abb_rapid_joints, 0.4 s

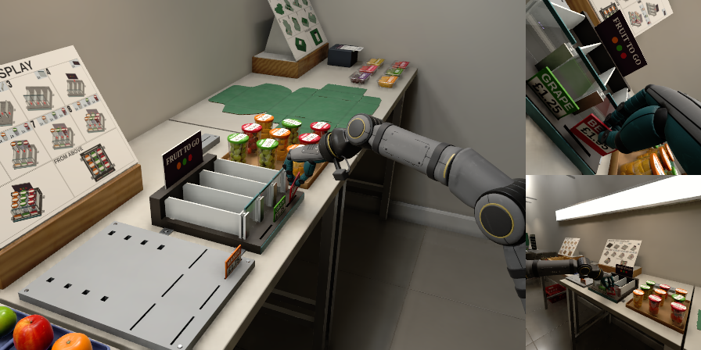R joints 25 27 -5 64 26 40 -46, 614 -239 876, 26 -20 -94, 97 3 26, 0, tips 13 33 105, 18 45 106, 4 46 105. Torso joints 259. Base. Camera 263 727 1401, 36 -82 -45, -91 -41 2
MoveAbsJ [25.0,26.5,-5.0,64.4,26.5,40.1,-45.5], vmax, fine, tool0;
g_MoveTo 0.1;
Set_thumb [12.9,32.8,104.5];
Set_index [18.3,44.6,105.9];
Set_middle [3.8,46.3,104.8];
Set_torso [259.1];
Set_base [0.0,0.0,0.0];

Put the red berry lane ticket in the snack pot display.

MoveAbsJ [23.7,25.2,-5.8,68.7,26.1,35.4,-43.1], vmax, fine, tool0;
g_MoveTo 0.0;
Set_thumb [14.2,37.7,103.0];
Set_index [17.5,40.8,104.5];
Set_middle [3.8,44.9,104.2];
